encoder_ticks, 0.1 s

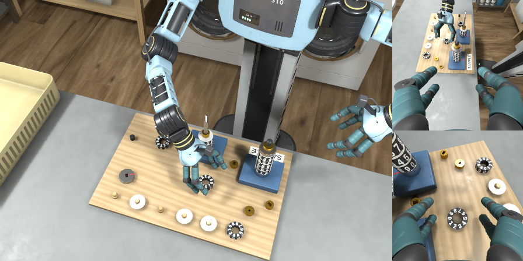R joints 50 11 -47 70 66 -73 45, 560 38 62, 9 60 -80, 99 -14 0, 84, tips 19 -51 131, 19 50 131, -19 50 131, -19 -50 131. L joints 86 88 -71 103 -51 85 -152, 425 320 280, 11 -64 -76, -98 -17 0, 72, tips 19 44 131, 19 -44 131, -19 -44 131, -19 44 131. Torso joints 730. Camera 1116 266 1111, -53 -26 -81, -44 90 0
2611,2174,1511,2845,2802,1214,2558,84,19,-51,131,19,50,131,-19,50,131,-19,-50,131,3022,3055,1236,3222,1473,3014,318,72,19,44,131,19,-44,131,-19,-44,131,-19,44,131,730

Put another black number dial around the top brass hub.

2608,2174,1511,2845,2800,1217,2558,85,19,-51,131,19,51,131,-19,50,131,-19,-51,131,3022,3053,1236,3222,1472,3015,318,72,19,44,131,19,-45,131,-19,-44,131,-19,44,131,730
